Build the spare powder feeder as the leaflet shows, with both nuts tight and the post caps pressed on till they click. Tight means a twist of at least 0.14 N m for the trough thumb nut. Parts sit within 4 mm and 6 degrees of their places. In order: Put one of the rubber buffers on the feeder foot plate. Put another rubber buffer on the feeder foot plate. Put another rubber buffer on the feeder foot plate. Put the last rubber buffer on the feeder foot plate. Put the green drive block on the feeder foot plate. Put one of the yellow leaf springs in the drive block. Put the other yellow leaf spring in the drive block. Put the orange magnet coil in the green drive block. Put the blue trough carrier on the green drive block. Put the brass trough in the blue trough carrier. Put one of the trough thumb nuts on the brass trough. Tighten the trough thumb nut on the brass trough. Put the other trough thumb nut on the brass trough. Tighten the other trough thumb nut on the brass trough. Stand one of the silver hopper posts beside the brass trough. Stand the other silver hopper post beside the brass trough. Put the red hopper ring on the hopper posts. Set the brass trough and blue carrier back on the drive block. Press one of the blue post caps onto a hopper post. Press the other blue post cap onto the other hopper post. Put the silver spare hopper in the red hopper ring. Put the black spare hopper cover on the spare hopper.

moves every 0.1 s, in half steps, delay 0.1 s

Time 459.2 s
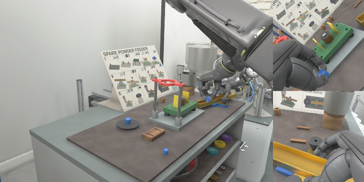C516 R601585520454583469443500582042t513511605i520565605m505565605r491537549l482535543e694515484 L564560445496600504565506424005t513470604i521451605m506453605r491464547l482465543e526476394

Rt500511500
Rt500505500i500495500m500495500
Rt500501500i500499500m500499500
Rt501515496i499492498m500492497r500500499
Rt503531489i498484496m499485494r500500497l500500498
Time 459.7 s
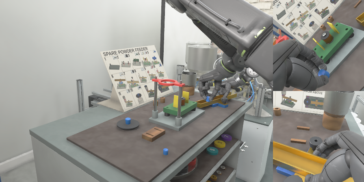C516 R601585520454583469443500582032t513517604i520561605m506561605r492534555l483533549e694515484 L564560445496600504565506424005t513470604i521451605m506453605r491464547l482465543e526476394

R499500496500500500500t505541481i498479493m499480491
Rt505539482m499481492l500500498
Rt505540481i498479493m499480492r500500498l500500498
Rr500500498
Rt504539482i497480494m499481493r500500498l501501498
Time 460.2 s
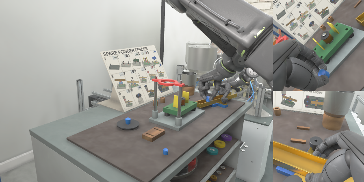C516 R601585520455583469443500582030t513518604i520560605m505560605r491534552l482533546e694515484 L565560445496600504565506424005t513470604i521451605m506453605r491464547l482465543e526476394

Rt504536485i497482495m499482494r500500498l501501498
R499500498t503533487i498483495m500484494r500500498
Rt503530489i498484496m500485495r500500498l500500498
R499498498t503528490i498485496m500486495r500500498
R499494498t502527491i498486496m499487495r500501498l500501499
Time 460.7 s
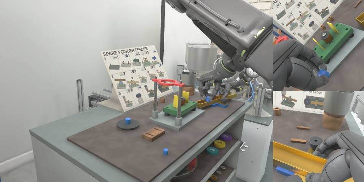C516 R601585520454583469443500582030t513518604i520560605m506561605r492534549l482533543e694515484 L565560445496600504565506424005t513470604i521451605m506453605r491464547l482465543e526476394

R499488498t502525492i499487497m499487496r500501498
R499482498t501518495i499491498m500491497l500501500
R499474496t502520495i499490498m500490497r500501499
R499470496t503524493i499488497m500488496
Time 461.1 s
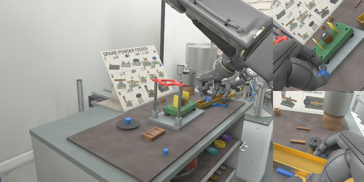C516 R601584521454583469443500583031t511517604i519560605m505561605r492535548l482535543e694515483 L564560446496600504565506424005t513470604i521451605m506453605r491464547l482465543e526476394

R498472494t505532489i499484496m499484494
Rt507538484i498481494m499482492
R499484496t507539483m499481492
Rt507540482i498479493m500479491
